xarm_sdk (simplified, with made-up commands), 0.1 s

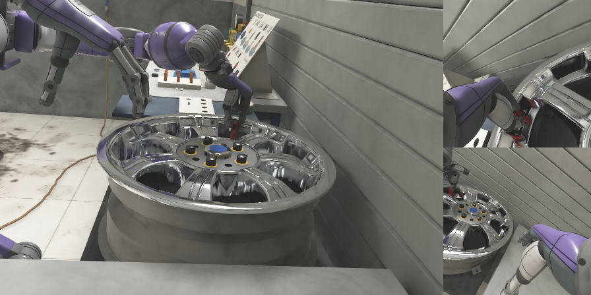R 418 -311 1043, 0 0 -100, 100 0 0, 96, tips 15 -12 123, 21 106 124, 4 106 125, -13 107 122. L 680 136 880, 1 0 -100, -83 -56 -1, 6, tips 15 -31 124, 15 -61 125, 6 -43 74, -10 -40 66. Base. Camera 525 -830 1197, 12 92 -37, 99 -9 10
right.set_servo_cartesian([417.7, -310.8, 1042.7, -180.0, 0.0, 90.0])
right.set_gripper_position(850)
right.move_thumb(15.0, -12.0, 123.1)
right.move_index(21.1, 105.6, 124.2)
right.move_middle(3.9, 106.3, 125.3)
right.move_ring(-12.5, 106.7, 121.6)
left.set_servo_cartesian([679.6, 135.7, 880.2, -179.6, -0.1, -56.1])
left.set_gripper_position(56)
left.move_thumb(14.7, -31.1, 124.3)
left.move_index(15.5, -61.4, 124.7)
left.move_middle(6.5, -43.4, 73.8)
left.move_ring(-9.7, -39.8, 65.8)
base.move(0.0, 0.0, 0.0)

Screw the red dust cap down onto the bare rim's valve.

right.set_servo_cartesian([417.9, -310.6, 1042.7, -180.0, 0.0, 90.0])
left.set_servo_cartesian([678.8, 136.6, 879.4, -179.7, 0.0, -56.1])
left.set_gripper_position(5)
left.move_thumb(14.8, -36.1, 124.3)
left.move_index(15.5, -58.9, 125.4)
left.move_middle(6.4, -43.5, 74.0)
left.move_ring(-9.8, -40.0, 65.2)
base.move(0.1, 0.0, 0.0)
